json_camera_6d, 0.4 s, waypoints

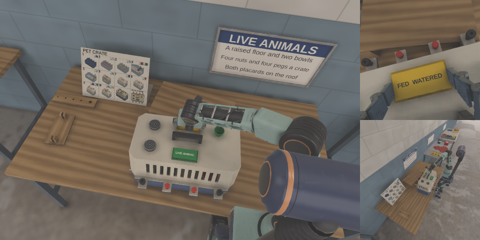R 40 24 1088, -1 19 98, 99 13 -2, 99. Base. Camera 1192, 5 -58 -81
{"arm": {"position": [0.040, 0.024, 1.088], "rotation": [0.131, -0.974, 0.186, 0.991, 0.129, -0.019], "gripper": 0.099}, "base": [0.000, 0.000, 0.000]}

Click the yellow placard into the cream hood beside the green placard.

{"arm": {"position": [0.040, 0.022, 1.086], "rotation": [0.131, -0.972, 0.194, 0.991, 0.129, -0.019], "gripper": 0.114}, "base": [0.000, 0.000, 0.000]}
